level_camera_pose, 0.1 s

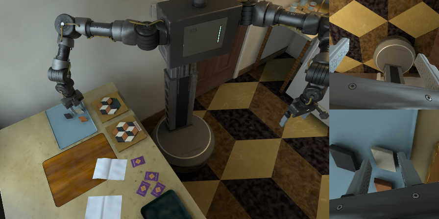R -534 1078 822, 0 100 0, 70 0 71, 44. L 580 902 611, 0 100 0, -94 0 -34, 110. Base. Camera 1108, -2 80 60, 100 2 0
R367769455500600500570500571044 L645726403500600500406500466110 B500500500

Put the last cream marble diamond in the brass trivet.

R367770455500600500570500572044
